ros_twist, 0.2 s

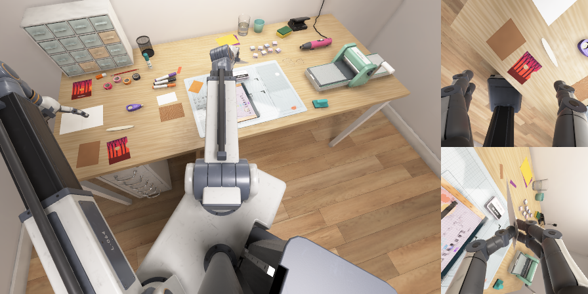R 294 -743 229, 14 -78 -61, 11 -60 79, 0, tips 0 -5 144, 12 7 146, -12 7 146. L 663 -101 226, 0 0 -100, 0 -100 0, 126, tips 0 75 145, 12 -74 147, -12 -74 147. Camera -9 -56 799, 21 -39 -90, -88 -48 0

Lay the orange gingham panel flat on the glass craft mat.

right_twist: {linear: {x: -0.247, y: -0.105, z: -0.022}, angular: {x: 0.02, y: 0.00, z: 0.01}}
right_gripper: {position: 0.000}
right_thumb: {thumb_x: 0.000, thumb_y: 0.000, thumb_z: 0.000}
right_index: {index_x: 0.000, index_y: 0.000, index_z: 0.000}
right_middle: {middle_x: 0.000, middle_y: 0.000, middle_z: 0.000}
left_twist: {linear: {x: 0.000, y: 0.000, z: 0.000}, angular: {x: 0.00, y: 0.00, z: 0.00}}
left_gripper: {position: 0.126}
left_thumb: {thumb_x: 0.000, thumb_y: 0.000, thumb_z: 0.000}
left_index: {index_x: 0.000, index_y: 0.000, index_z: 0.000}
left_middle: {middle_x: 0.000, middle_y: 0.000, middle_z: 0.000}
